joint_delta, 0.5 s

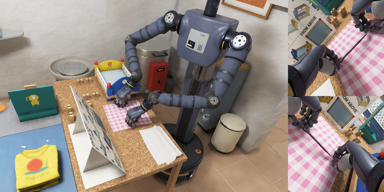R joints 31 50 -74 106 5 -60 83, 463 -227 13, 1 0 -100, 99 -13 1, 8, tips 16 35 121, 21 53 122, 4 62 123, -12 60 122, -28 87 109. L joints 35 8 -65 73 20 -49 24, 528 -74 13, 1 -1 -100, -79 61 -2, 3, tips 17 -36 120, 21 -54 122, 4 -55 123, -12 -56 122, -28 -58 110. Torso joints 793. Base. Camera 1194 518 859, -64 -51 -58, -68 73 11

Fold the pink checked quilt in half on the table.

R498500500499497501502493t501509498i499491499m500491499r500492500l500497500 L499500499498500501500497t500490499i499510499m500510499r500509499l500509500
